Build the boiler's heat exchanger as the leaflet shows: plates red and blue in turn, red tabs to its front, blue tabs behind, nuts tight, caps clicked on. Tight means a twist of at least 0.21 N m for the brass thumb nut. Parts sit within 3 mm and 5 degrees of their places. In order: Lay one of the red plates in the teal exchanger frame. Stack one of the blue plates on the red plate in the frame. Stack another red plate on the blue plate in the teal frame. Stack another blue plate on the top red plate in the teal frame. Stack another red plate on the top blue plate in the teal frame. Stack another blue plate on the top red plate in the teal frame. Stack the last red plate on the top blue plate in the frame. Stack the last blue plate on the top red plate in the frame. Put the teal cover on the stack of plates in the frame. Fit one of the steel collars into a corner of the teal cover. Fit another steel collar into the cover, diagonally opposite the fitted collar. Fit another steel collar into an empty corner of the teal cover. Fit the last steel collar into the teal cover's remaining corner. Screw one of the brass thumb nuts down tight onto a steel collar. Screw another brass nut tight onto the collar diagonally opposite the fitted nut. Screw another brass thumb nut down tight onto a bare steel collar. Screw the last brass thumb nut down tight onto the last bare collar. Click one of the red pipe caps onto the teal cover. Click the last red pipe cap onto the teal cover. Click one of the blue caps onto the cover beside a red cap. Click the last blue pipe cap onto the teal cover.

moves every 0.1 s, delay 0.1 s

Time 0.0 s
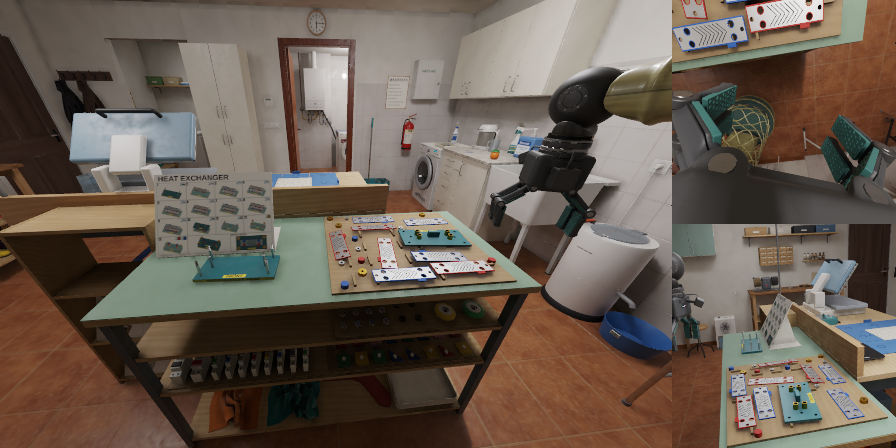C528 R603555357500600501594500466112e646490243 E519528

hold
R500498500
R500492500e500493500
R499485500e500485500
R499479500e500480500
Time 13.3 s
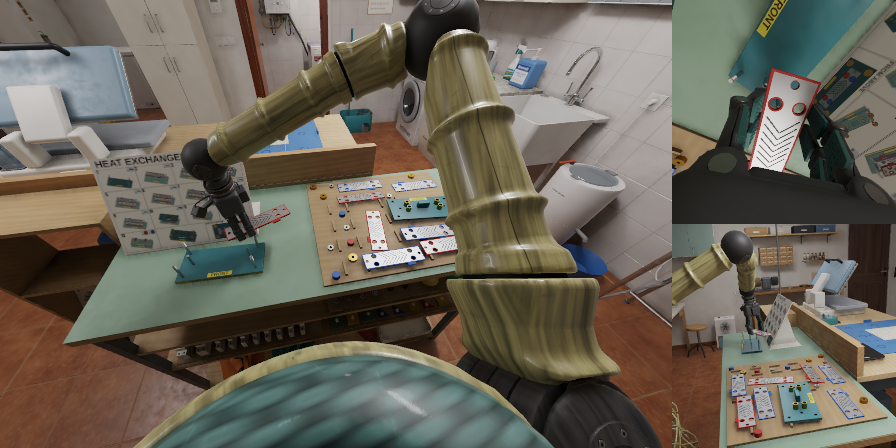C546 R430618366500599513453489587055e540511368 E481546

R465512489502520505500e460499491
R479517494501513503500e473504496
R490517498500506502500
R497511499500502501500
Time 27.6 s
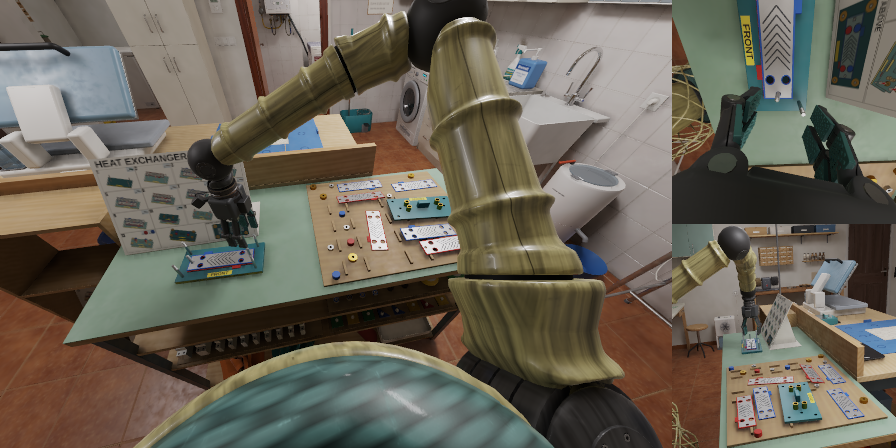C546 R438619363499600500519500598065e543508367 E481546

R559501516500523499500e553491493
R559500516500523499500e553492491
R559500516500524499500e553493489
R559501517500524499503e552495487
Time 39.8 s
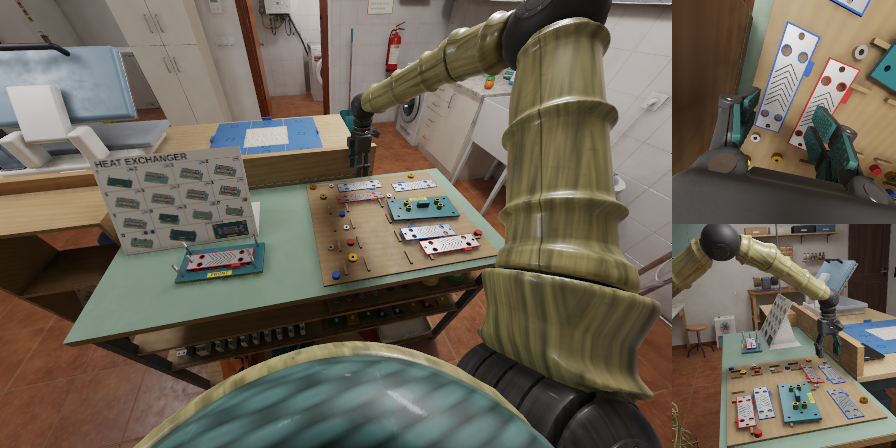C546 R526623454500600499523500403068e582508364 E481546

R501508501
hold
hold
hold
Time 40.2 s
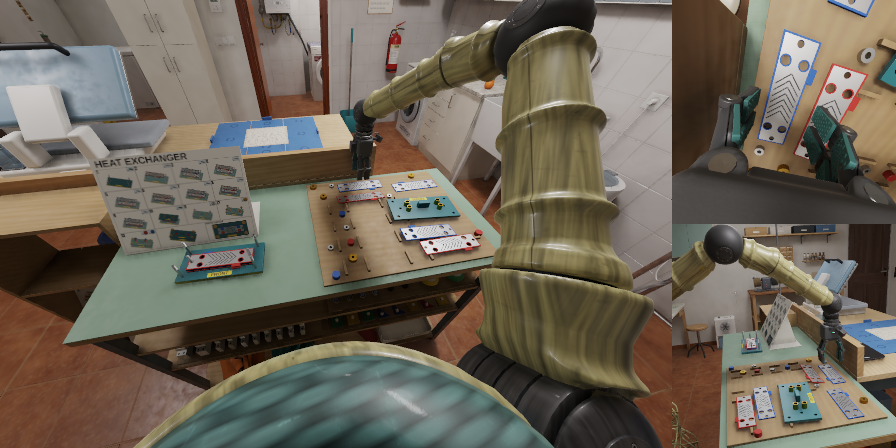C546 R528628456500600499519499402068e581510365 E481546

hold
hold
R498499499
hold
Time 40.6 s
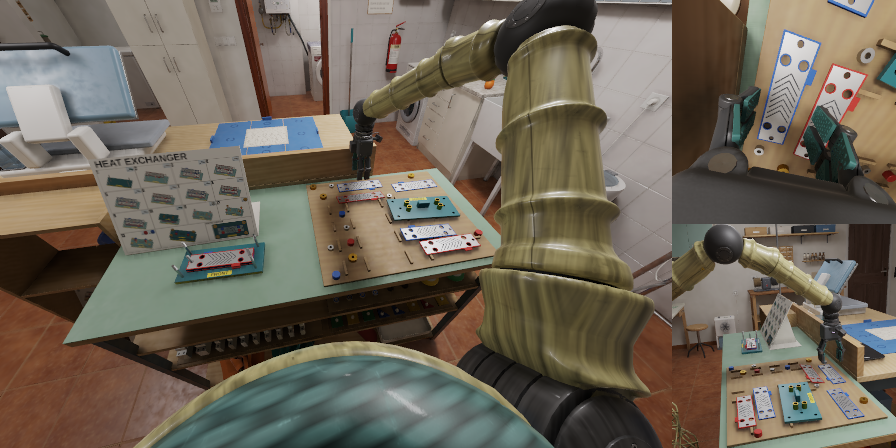C546 R528628456500600499519499402068e581510365 E481546

hold
hold
R500506500
R501513501501500500500
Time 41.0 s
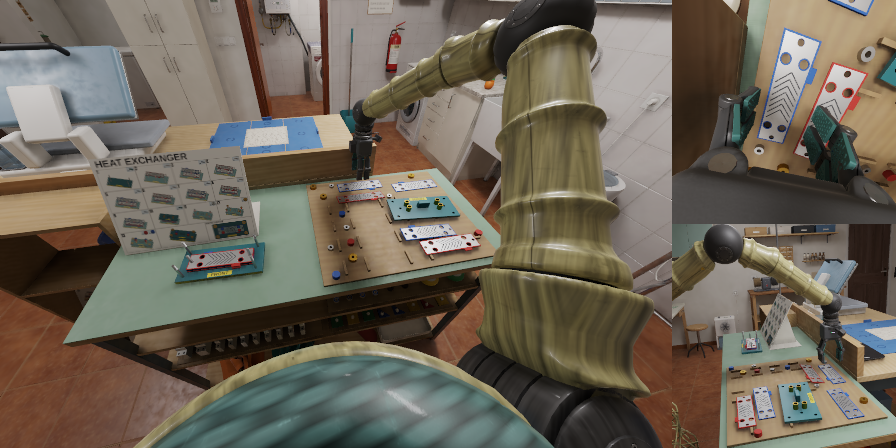C546 R528628456500600499519499402068e581510365 E481546

R501522501e501511506
R501528501e501515508
R501525501
R500518500
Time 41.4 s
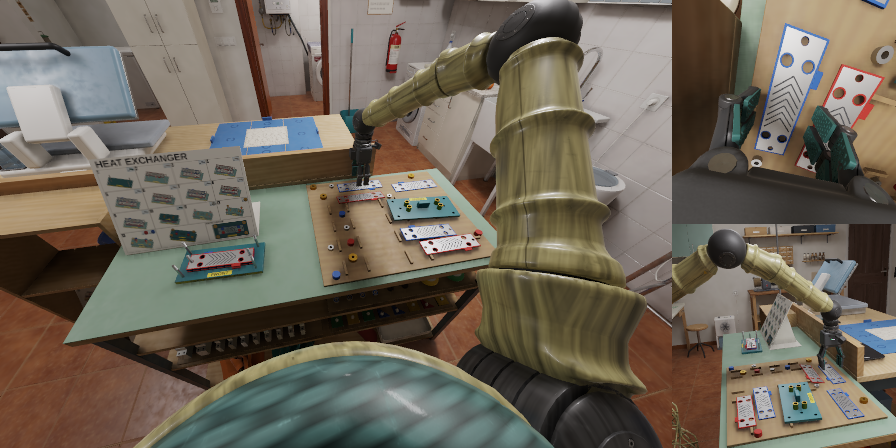C546 R528637456500600500519500402068e581515368 E481546

R499511499
R499507499
R500504499
hold
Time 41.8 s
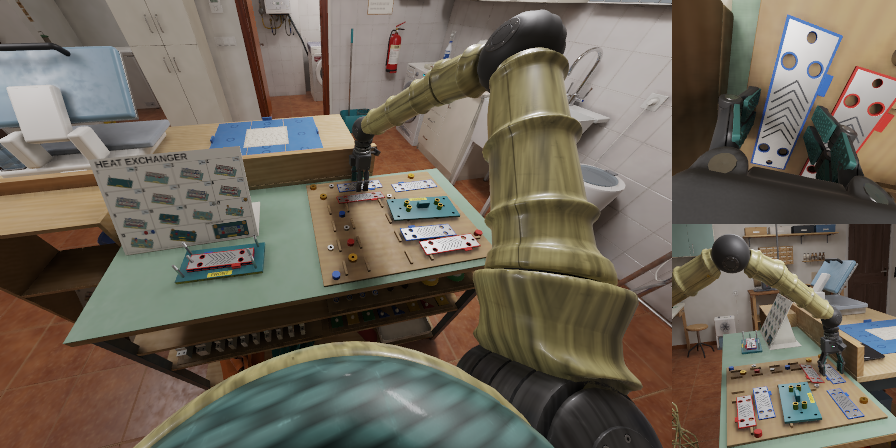C545 R528643456500600500519500402068e579518370 E481546

hold
R500500500500500500477
hold
R500501499
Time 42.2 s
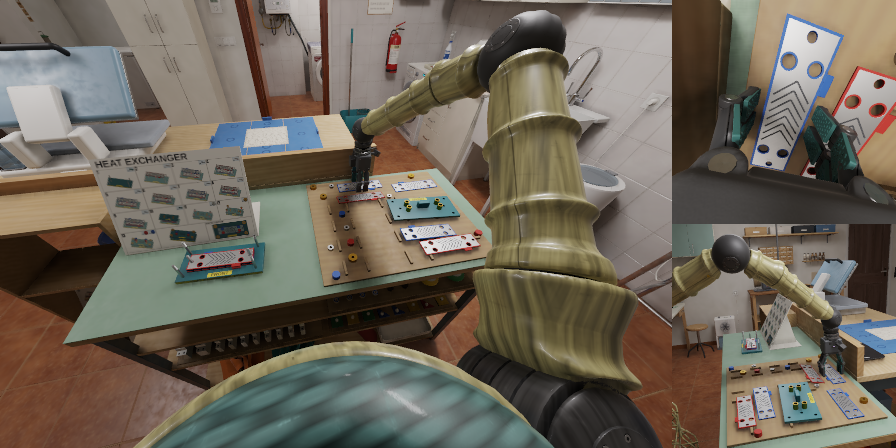C546 R528643456500600501519501402065e579518370 E481546

hold
hold
hold
R500493499
R500482499
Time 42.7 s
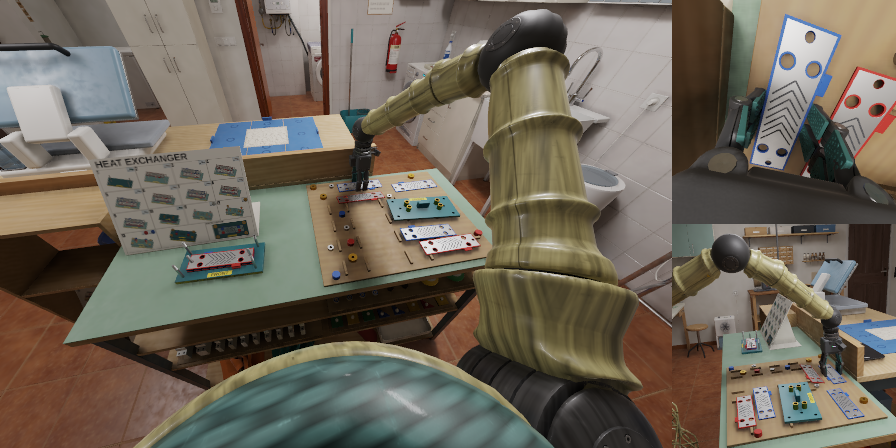C546 R528643456500600501519501402055e579517370 E481546

R499465499e506485490
R497453497500498500500e508480486
R490449489500491500500e508476484
R482454480500483500500e507475483
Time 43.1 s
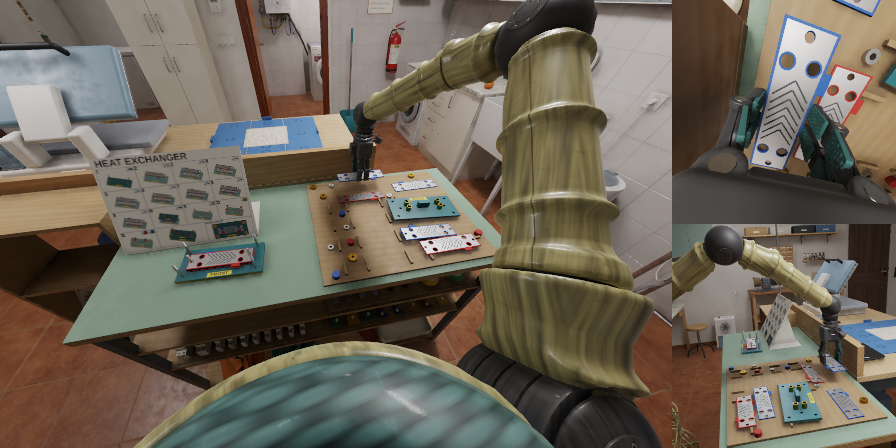C546 R528627455500600501522501402055e582511366 E481546

R474472470500475500500e505482487
R468489463499469500500e503490492
R466498461499467500500e502494495
R465500460500467500500e501496497
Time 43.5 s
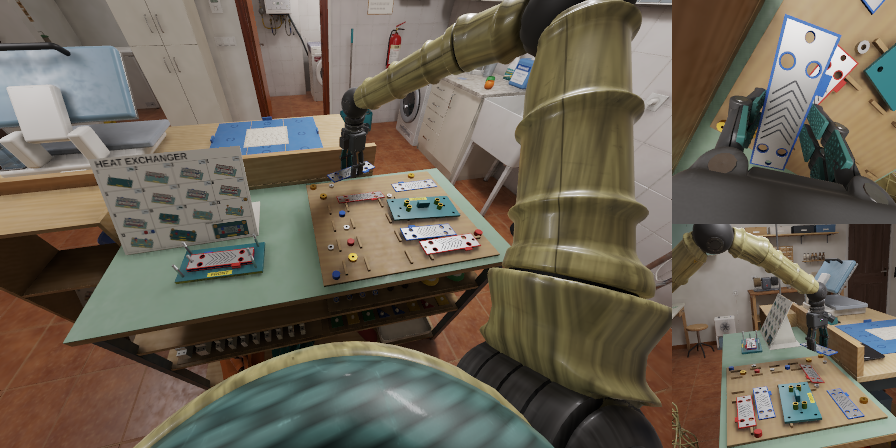C546 R516616441500600501559500419055e584503360 E481546

R465500459500467500500e500496498
R464499458499467500500e497497499
R463499458499467500500e495498500
R463500458499467500500e493499501
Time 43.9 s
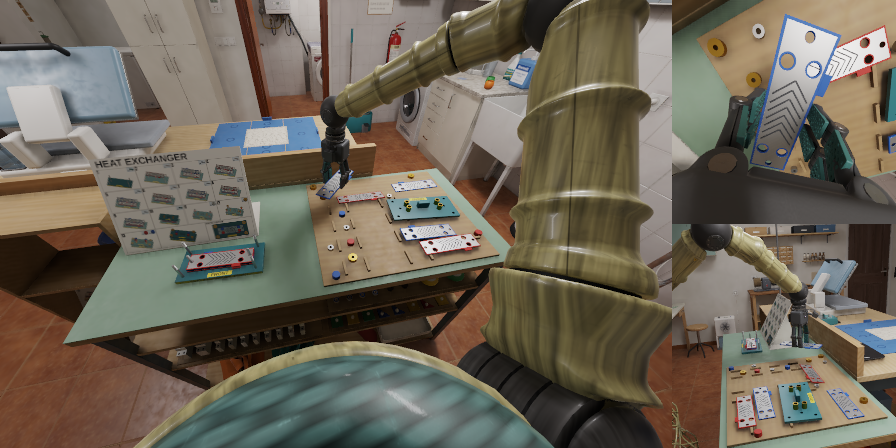C545 R500617423500600501591500458055e584500358 E481546

R463500458499467501500e491500502
R462499458499468501500e488500503
R461499458499468500500e485501505
R460500459500467500500e482502506
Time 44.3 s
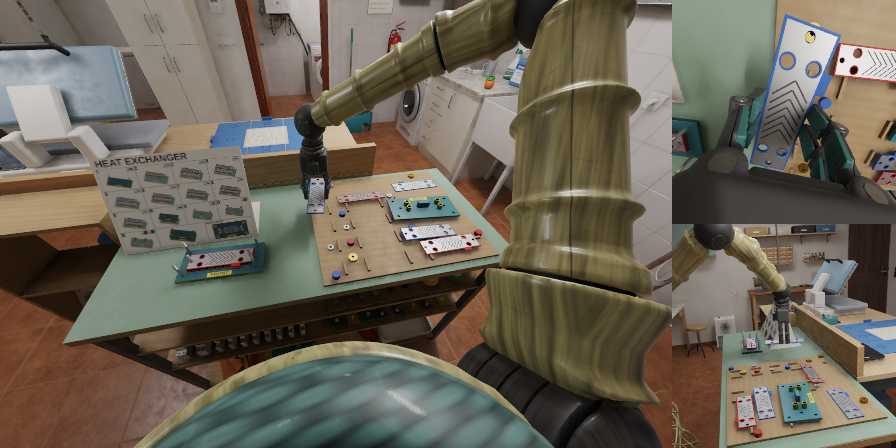C546 R483616405500600500600500507055e579500359 E481546

R459501460499467500500e478503507
R458500461499467501500e475504507
R456499462499467501500e472505507
R455499463499468501500e469507508
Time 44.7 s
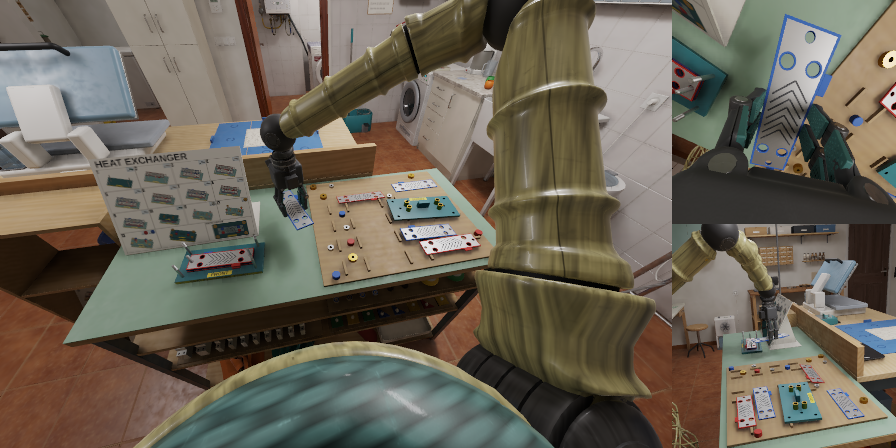C546 R465617387500600500583500555055e569500361 E481546

R453500466500468500500e466509509
R452500468500467500500e463510509
R451500470499467501500e462511507
R450500472499468501500e460513506
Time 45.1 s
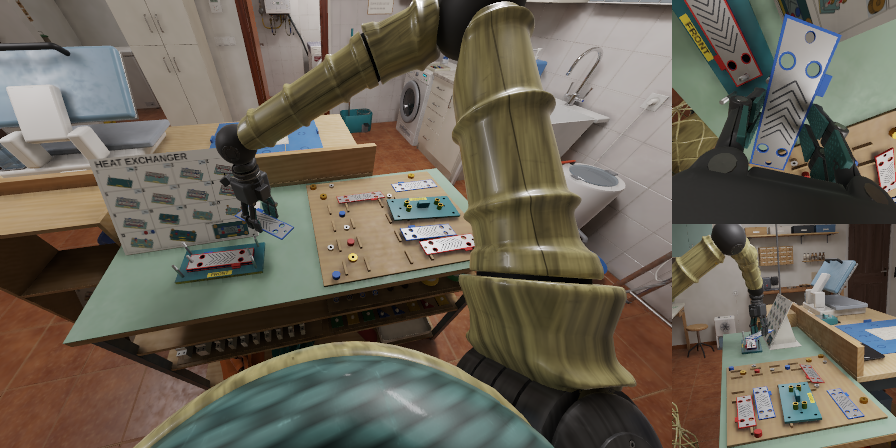C546 R444617372501600500546500589055e554504365 E481546

R450500475500468501500e459515506
R451501478500469501500e459516505
R457506482499475501500e463517504
R467512487500481501500e469517503
